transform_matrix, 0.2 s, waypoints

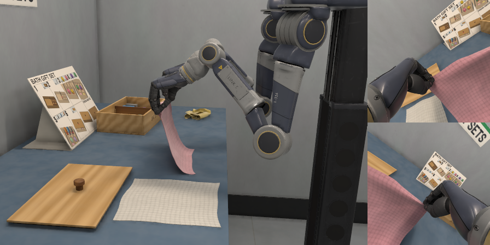R 472 -111 209, 26 5 -96, 97 -1 26, 0, tips 14 38 123, 21 47 125, 4 46 125, -13 47 121, -27 49 109. L 472 106 209, 25 -5 -97, -97 0 -25, 0, tips 14 -43 122, 22 -47 125, 3 -45 125, -13 -47 122, -28 -49 109. Base. Camera 301 1261 475, 8 -96 -26, -100 -8 2
right matrix: -0.005 0.966 0.257 0.472 0.999 -0.009 0.052 -0.111 0.053 0.257 -0.965 0.209; gripper: 0.000; thumb: 0.014 0.038 0.123; index: 0.021 0.047 0.125; middle: 0.004 0.046 0.125; ring: -0.013 0.047 0.121; little: -0.027 0.049 0.109
left matrix: -0.016 -0.967 0.253 0.472 -0.999 0.003 -0.052 0.106 0.050 -0.254 -0.966 0.209; gripper: 0.000; thumb: 0.014 -0.043 0.122; index: 0.022 -0.047 0.125; middle: 0.003 -0.045 0.125; ring: -0.013 -0.047 0.122; little: -0.028 -0.049 0.109
base: 0.000 0.000 0.000

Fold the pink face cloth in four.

right matrix: -0.012 0.951 0.309 0.470 0.999 -0.005 0.054 -0.111 0.053 0.309 -0.950 0.239; thumb: 0.020 0.070 0.107; index: 0.019 0.029 0.115; middle: 0.005 0.038 0.119; ring: -0.013 0.048 0.121
left matrix: -0.018 -0.952 0.306 0.472 -0.999 0.003 -0.052 0.106 0.048 -0.306 -0.951 0.239; thumb: 0.019 -0.068 0.108; index: 0.018 -0.029 0.115; middle: 0.005 -0.038 0.120
base: 0.000 0.001 0.000
